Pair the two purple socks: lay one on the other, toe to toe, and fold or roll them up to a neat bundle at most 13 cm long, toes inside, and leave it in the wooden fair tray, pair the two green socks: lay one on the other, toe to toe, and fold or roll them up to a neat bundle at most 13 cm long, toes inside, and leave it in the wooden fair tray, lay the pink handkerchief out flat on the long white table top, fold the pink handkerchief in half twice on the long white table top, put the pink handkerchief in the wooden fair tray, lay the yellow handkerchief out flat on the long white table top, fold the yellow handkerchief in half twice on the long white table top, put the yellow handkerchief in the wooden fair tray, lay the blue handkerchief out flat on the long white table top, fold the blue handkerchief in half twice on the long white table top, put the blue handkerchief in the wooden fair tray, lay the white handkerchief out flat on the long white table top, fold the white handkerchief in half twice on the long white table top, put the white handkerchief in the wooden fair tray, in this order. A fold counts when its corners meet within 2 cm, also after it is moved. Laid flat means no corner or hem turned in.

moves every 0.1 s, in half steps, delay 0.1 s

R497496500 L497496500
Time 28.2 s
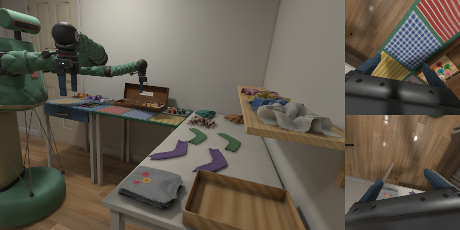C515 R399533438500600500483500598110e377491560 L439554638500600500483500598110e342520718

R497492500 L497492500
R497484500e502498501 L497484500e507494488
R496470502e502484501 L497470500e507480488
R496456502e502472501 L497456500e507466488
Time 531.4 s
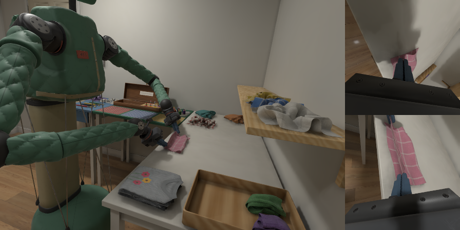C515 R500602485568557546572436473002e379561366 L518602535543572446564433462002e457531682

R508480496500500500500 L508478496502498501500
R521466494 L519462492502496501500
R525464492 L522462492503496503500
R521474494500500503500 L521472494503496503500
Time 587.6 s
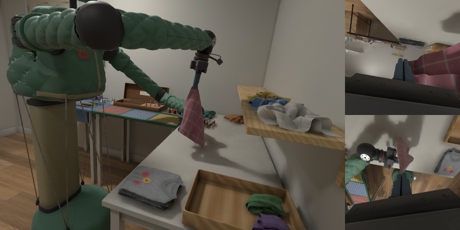C515 R530521479489599510506511401002e450476381 L516577479452530418586500449002e479558634

hold
hold
hold
hold
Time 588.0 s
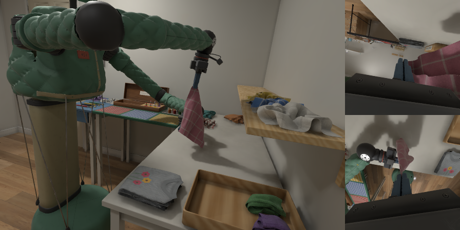C515 R530521479489599510506511401002e450476381 L516577479452530418586500449002e479558634

hold
hold
hold
hold
hold
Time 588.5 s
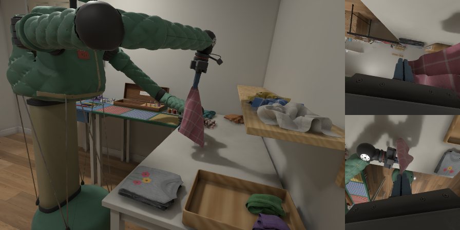C515 R530521479489599510506511401002e450476381 L516577479452530418586500449002e479558634

hold
hold
hold
hold
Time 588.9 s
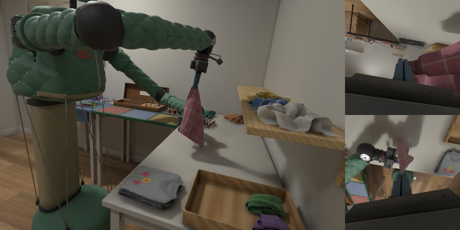C515 R530521479489599510506511401002e450476381 L516577479452530418586500449002e479558634

hold
hold
hold
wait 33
R500500497502512501500 L503494513505500497500
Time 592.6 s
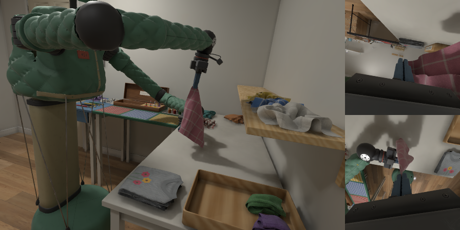C515 R530521479489599510506511401002e450476381 L516577479452530418586500449002e479558634

R502502494502524504500 L508490525509498492500
R502502491503530505500 L513486531512498489500
R501502493505532507500 L513488531512498489500
R502502491505532507500 L516484528510498490500
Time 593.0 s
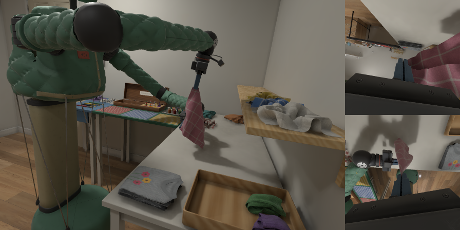C515 R531522478488598515486513402002e449478379 L519576485455539420587497450002e480552639

R505504491503532505500 L517484529510498490500
R506504492503530505500 L519484528512498489500
R505506494503530505500 L520482526512498489500
R505506491505532507500e498510499 L520480526509498489500
